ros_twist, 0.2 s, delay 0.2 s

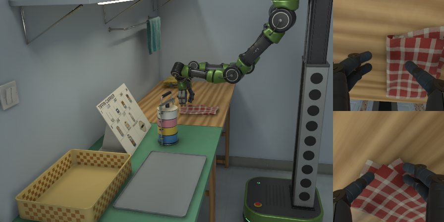R 659 -112 44, -1 0 -100, -69 -73 1, 49, tips 0 -33 145, 12 32 147, -12 33 147. L 638 33 88, -8 0 -100, 0 -100 0, 57, tips 0 37 146, 12 -36 147, -12 -36 147. Base. Camera 176 2124 787, 25 -91 -33, -97 -26 -4

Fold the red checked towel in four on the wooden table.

right_twist: {linear: {x: 0.001, y: -0.001, z: -0.048}, angular: {x: -0.01, y: 0.00, z: 0.00}}
right_gripper: {position: 0.049}
right_thumb: {thumb_x: 0.000, thumb_y: 0.000, thumb_z: 0.000}
right_index: {index_x: 0.000, index_y: 0.000, index_z: 0.000}
right_middle: {middle_x: 0.000, middle_y: 0.000, middle_z: 0.000}
left_twist: {linear: {x: 0.000, y: 0.000, z: 0.000}, angular: {x: 0.00, y: 0.00, z: 0.00}}
left_gripper: {position: 0.057}
left_thumb: {thumb_x: 0.000, thumb_y: 0.000, thumb_z: 0.000}
left_index: {index_x: 0.000, index_y: 0.000, index_z: 0.000}
left_middle: {middle_x: 0.000, middle_y: 0.000, middle_z: 0.000}
cmd_vel: {linear: {x: 0.000, y: 0.000}, angular: {z: 0.00}}
